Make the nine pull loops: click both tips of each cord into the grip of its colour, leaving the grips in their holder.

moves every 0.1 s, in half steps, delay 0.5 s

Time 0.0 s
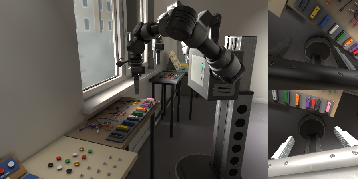C515 R535544557500600500497500600110e574455611 L500567475500600500497500600110e543489431

hold
R500498500 L500498500
R500492500e500492500 L500492500e500492500
R500482500e500482500 L500482500e500482500
R500474500e500472500 L500474500e500474500
R502468499e500466500 L500468500e500468500
R502460499e500460500 L500460500e500460500
R500452500e503456501 L500452500e503456501
R500448500e504456500 L500448500e503454501
R501452502e503458501 L503450501e503454501
R501458502e500458500 L503456501e500458500
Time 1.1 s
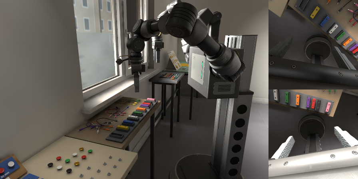C515 R535539557500600500497500600110e575450610 L500563475500600500497500600110e543484432

R500460500e498458501 L500460500e500460500
R500460500e499458498 L499460498e500458500
R500458500e500458500 L500458500e500458500
R502456499e500458500 L500456500e500458500
R502458499e500458500 L500458500e500458500
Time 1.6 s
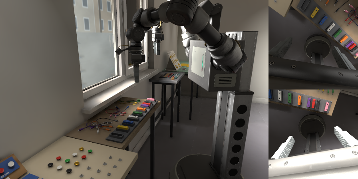C515 R535527557500600500497500600110e575438611 L500550475500600500497500600110e544472432

R500458500e500458500 L500458500e500458500
R498458501e500458500 L500458500e500458500
R500460500e498460501 L500460500e500460500
R500462500e498460501 L500462500e500460500
R500458500e500458500 L500458500e500458500
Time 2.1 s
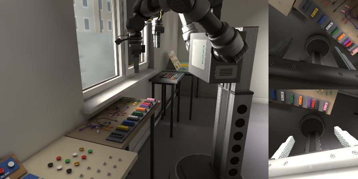C515 R535515557500600500497500600110e575427611 L500539475500600500497500600110e544461432

R501458502e500456500 L500458500e500458500
R503458501e500456500 L503456501e500458500
R500456500e500458500 L503456501e500458500
R500458500e500458500 L500458500e500458500
R500458500e500458500 L500458500e500458500
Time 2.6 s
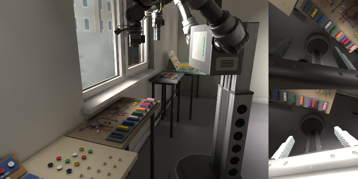C515 R535504557500600500497500600110e575416611 L500528475500600500497500600110e544450432

R500458500e500458500 L500458500e500458500
R500458500e500458500 L500458500e500458500
R500458500e500458500 L500458500e500458500
R500460500e500458500 L500460500e500458500
R502458499e500458500 L500458500e500458500
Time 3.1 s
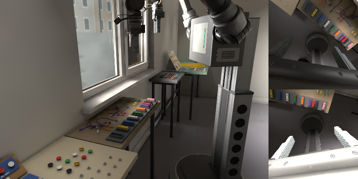C515 R535493557500600500497500600110e575404611 L500516475500600500497500600110e544438432

R502458499e500458500 L500458500e500458500
R500458500e500458500 L500458500e500458500
R500460500e500458500 L500460500e500460500
R500464500e497460499 L500464500e497462499
R500472500e493462499 L500472500e496466497
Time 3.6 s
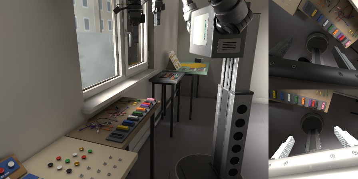C515 R535482557500600500497500600110e575393611 L500505475500600500497500600110e544427432

R500480500e494472501 L500480500e496476497
R500488500e498486501 L500488500e499488498
hold
hold
hold
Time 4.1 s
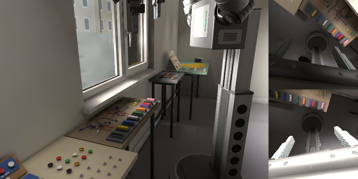C515 R535471557500600500497500600110e575382610 L500495475500600500497500600110e543417432

L501500502
L501504506502504499500
L499510512504508498500
L500516518506512499500
L499522522508518498500
L500526529510522498500e482530495
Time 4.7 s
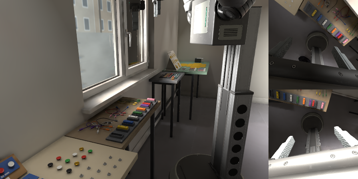C515 R535469557500600500497500600110e574380611 L500493475500600500497500600110e543415431

L500532538514526496500e478538495
L501538544516528497500e477542493
L502540547519532498500e477548493
L505542553522534501500e476554491
L507546558525536502500e477560489
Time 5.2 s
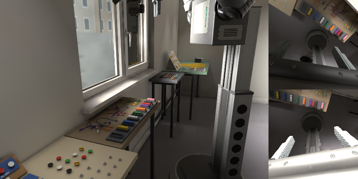C515 R535469557500600500497500600110e574380611 L500498480502600506510494599110e540420431

L510546564529540502500e476566491
L512546567532540503500e477576489
L513544571536540505500e480580490
L515542570536540507500e483584488
L516538572540538510500e487590486
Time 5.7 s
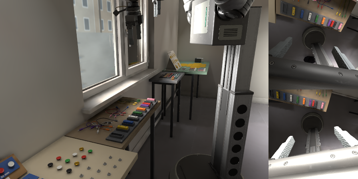C515 R535469557500600500497500600110e574380611 L501509494508597523539476589110e534433429

L516534572543536513500e491596486
L515530570546534518500e498602486
L512526567548528522500e502606486
L509522562549524524500e513608485
L506518555550520527500e518612487
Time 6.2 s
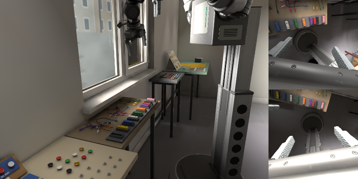C515 R535469557500600500497500600110e575381611 L504521513516586548569455557110e528455427

L500514547549514530500e528608485
L496516539548508533500e539612484
L495518531545502534500e545612488
L495526522538498535500e551608492
L501536517537494536500e560610496
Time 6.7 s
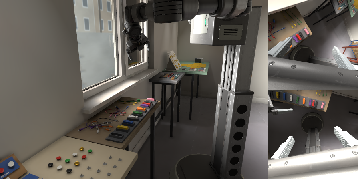C515 R535469557500600500497500600110e574380611 L507527530517562577588456516110e530482424

L509546515532492536500e568608499
L518558514528490536500e573604506
L529566515522490534500e580600511
L538572515518488534500e586594515
L543574515513484533500e593588519
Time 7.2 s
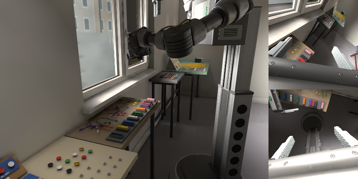C515 R535469557500600500497500600110e574380611 L506534538504532595599483501110e542511422

L539574513508480532500e598582521
L527568510503472530500e603576527
L502560504494458525500e605568535
L468554488482444517500e603560545
L442542470475440503500e583548550
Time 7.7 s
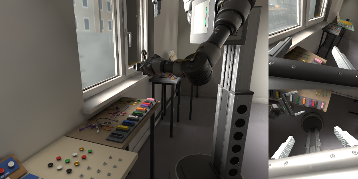C515 R535469557500600500497500600110e574380611 L514551541487512598598514511110e564537425

L431534453475440489500e566538551
L435530437476442482500e551530549
L446528428479446474500e544522546
L463530420484450470500e539518546
L479534417485454467500e538516544
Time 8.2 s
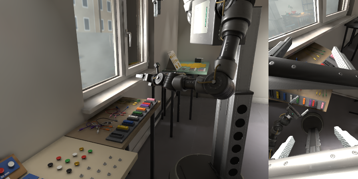C515 R535469557500600500497500600110e574380611 L511567540448516584582534545110e589554435

L495538418488456464500e536514543
L508538423489460463500e533512542
L520538429491464462500e529510539
L531538435494468463500e529508537
L539536442496470464500e527506534
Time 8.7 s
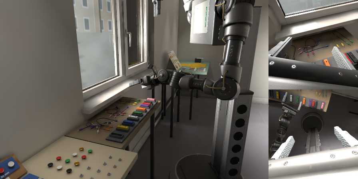C515 R535469557500600500497500600110e574380611 L499576520424544547562528574110e602560446

L543532451499474465500e523504531
L547528458500478467500e519504526
L547526465501480469500e515502522
L545522473502482471500e513502518
L540516477502486475500e510500513
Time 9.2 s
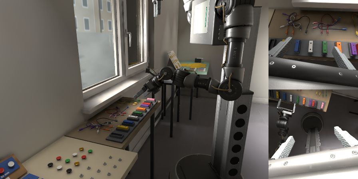C515 R535469557500600500497500600110e574380611 L506587501433572520543516589110e611562456

L536514483501490479500
R500500500 L531510486501492484500
L524508491502492486500
L517506494502494490500
L510504498
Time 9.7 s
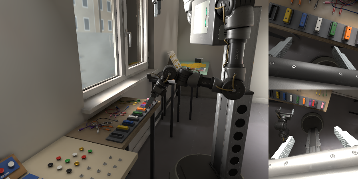C515 R535469557500600500497500600110e574380611 L519594493453588511530504595110e616563463

hold
hold
hold
hold
R498504496497502499500
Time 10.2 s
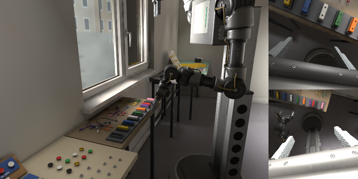C515 R535469557500600500497500600110e574380611 L525596490462592510525500597110e619563466

R497512493495502498500
R494520487493504499500
R491526480488508499500
R487532473483510497500e450530525
R487540468480512494500e437538531
R489544463476516491500e434546533
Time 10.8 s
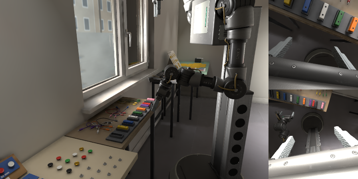C515 R535470556501600499498501600110e573381611 L525596490462592510525500597110e619563465

R489546459471522489500e431554537 L500500500
R490546454467526487500e427564543
R492544451466530485500e425574544
R493544448465536481500e427588547
R489540448460540477500e432596549
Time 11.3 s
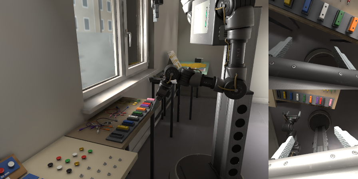C515 R532478550504599485506515599110e559389617 L525596490462592510525500597110e619563465

R486536451459546473500e439604553
R486532456459550468500e446612554
R481528465460554466500e457620555
R477524473460558461500e468624555
R470524483463560458500e478624552
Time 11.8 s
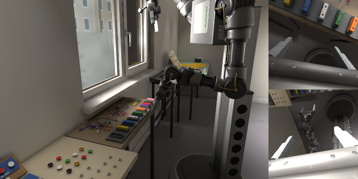C515 R530491537509589455537540584110e540410628 L525596490462592510525500597110e619563465

R466524494464562455500e490622553
R462526504465562454500e501616550
R459530517465562454500e513612551
R460532528468560455500e519604546
R461536536472558458500e528598542
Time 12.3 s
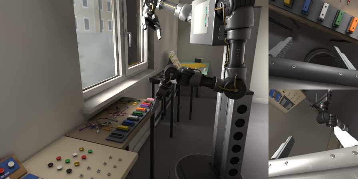C515 R524498527502564423582543538110e530441642 L525596490462592510525500597110e619563465

R465540543474554459500e534586539
R468540546478550462500e536576534
R474542548481548465500e535564532
R478540548484542470500e535554528
R482536546485538474500e533544524
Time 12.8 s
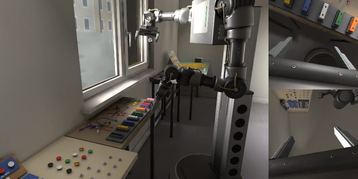C515 R514507531476543413597505476110e533470655 L525596490462592510525500597110e619563465

R488532541488532479500e529536520
R491526533492526484500e523528516
R494520525494520487500
R497512517496512491500
R499508507
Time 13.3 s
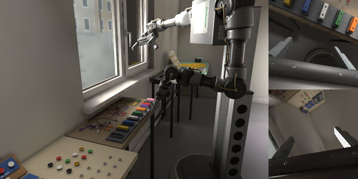C515 R506517543452539421573468440110e543486663 L525596490462592510525500597110e619563465

hold
R500500500
hold
hold
R499500498
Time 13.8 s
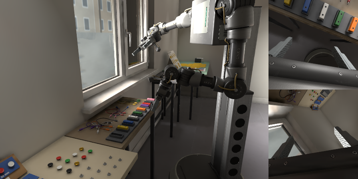C515 R504523551443541429556456430110e547490666 L525596490462592510525500597110e619562465

R496498495497502499500
R490496489495506498500
R484496481490510498500e492530482
R475494474485514496500e493550475
R469494472481520493500e493560466
R462494471478524490500e494568459
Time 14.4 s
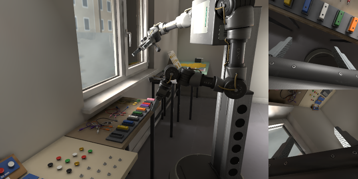C515 R504523550443541429556455430110e547490665 L525596490462592510525500597110e619563465

R459498473472528487500e501580451
R454504477467536482500e507592444
R454510486465540477500e518598439
R453524500464546470500e531606430
R454540515463550464500e546608428
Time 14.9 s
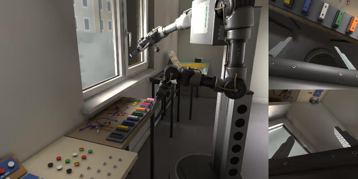C515 R497522544435534432543443430110e544503658 L525596490462592510525500597110e619563465

R461562529463556458500e559608424
R472584544463560453500e573606420
R489606556465562448500e586600420
R509626566467562443500e596588422
R532642569469562439500e600574425
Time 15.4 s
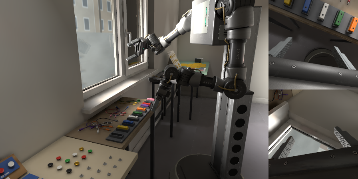C515 R484527542420533450500417445110e550528641 L525596490462592510525500597110e619563465

R554648569472560440500
R573648563477556440500
R591644557479552441500
R599628547484546446500
R602610539488540450500
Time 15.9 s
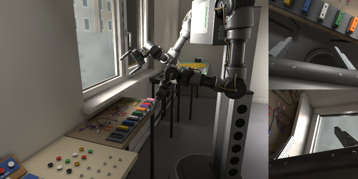C515 R484557557425563481438422490110e574553619 L525596490462592510525500597110e619563465

R593590529489534459500
R578568521491526467500
R559546512495518476500
R536526505498510486500
R512510503
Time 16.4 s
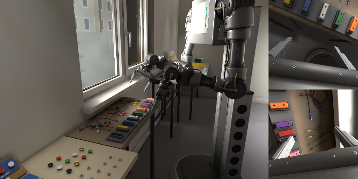C515 R507592570459591494414464536110e598562604 L525596490462592510525500597110e619563465

hold
hold
hold
R498504492502498495469
R497512484504496489500
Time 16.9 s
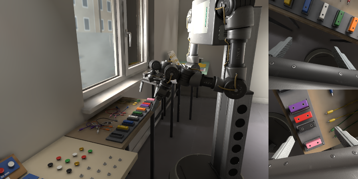C515 R521603573476597494415482550110e607563599 L525596490462592510525500597110e619563465

R492520473505494487500
R489526463507490481500
R489528457508488479500
R489526459508490479500
R492526468505492482500
R494524478503494488500
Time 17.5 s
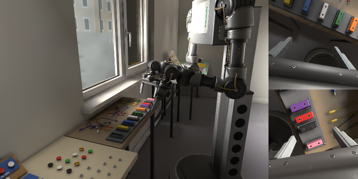C515 R520605571481598495413486548086e602563598 L525596490462592510525500597110e619563465

R499522489
R501520497
R500520500
R500516500
R500508500
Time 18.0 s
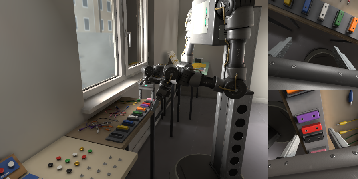C515 R518613562499600500408499539079e589560591 L525596490462592510525500597110e619563465

hold
hold
R500500500500500500460
R500500500500500500460
R500500500500500500460
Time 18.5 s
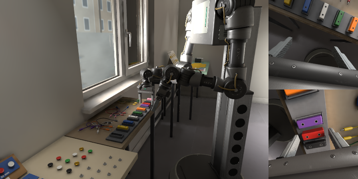C515 R518618561500600501408500539079e589560590 L525596490462592510525500597110e619563465

R500500500500500500460
R500500500500500500460
R500500500500500500490
R500496500500500500490
R500488500500500500490
R500476500
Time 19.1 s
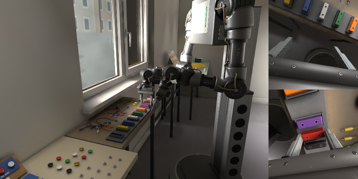C515 R518618561500600501408500539059e589560590 L525596490462592510525500597110e619563465

R500464500
R498460505498504501500
R490462511499512503500
R484470518498522505500
R479476525496530506500
R477480531497534508500
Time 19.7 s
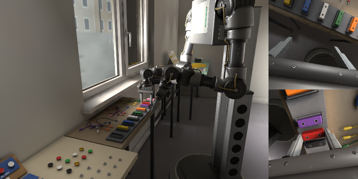C515 R518614561500600501408500539059e589560591 L525596490462592510525500597110e619563465

R474480530497534508500
R474480530495532509500
R472478531495534509500
R477482526497528508500
R485488520498520505500
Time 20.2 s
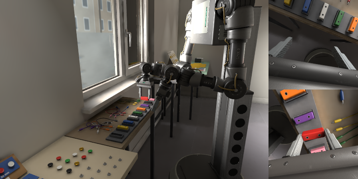C515 R514606565496600498416497555059e588560593 L525596490462592510525500597110e619563465

R493494512497512504500
hold
hold
hold
hold
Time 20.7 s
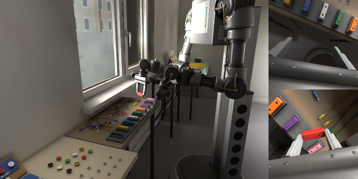C515 R507601573488599497435494576059e587560596 L525596490462592510525500597110e619563465

B500500502
B500500508
B500500518
B500500528
R498498496 L501500497 B500500536
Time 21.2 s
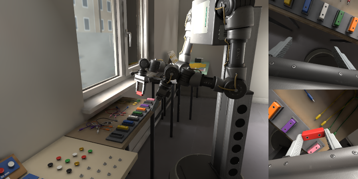C515 R507600574487599497438494578059e587560596 L525596490462592510525500597110e619563465

B500500544
B500500552
R502500499 B500500559
B500500565
L501500497 B500500569
